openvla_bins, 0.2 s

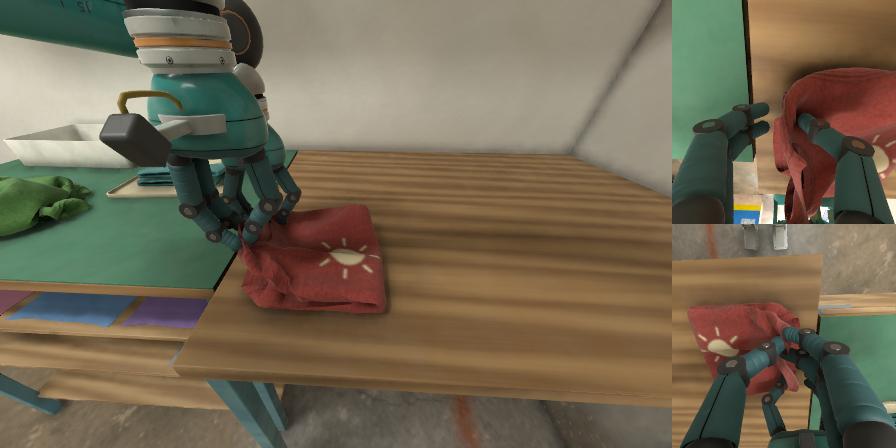R -103 8 249, 0 81 58, -100 -2 3, 0, tips 0 -6 146, 12 6 148, -12 1 145. L -117 -13 379, 0 81 58, 100 2 -3, 31, tips 0 24 145, 12 -24 146, -12 -24 146. Base. Head 6 36. Camera 255, 0 -81 -58

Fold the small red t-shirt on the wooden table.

128 128 128 128 128 128 0 128 128 128 128 128 128 128 128 128 129 129 128 128 128 128 49 128 126 128 128 130 128 128 130 128 128 128 128 128 128
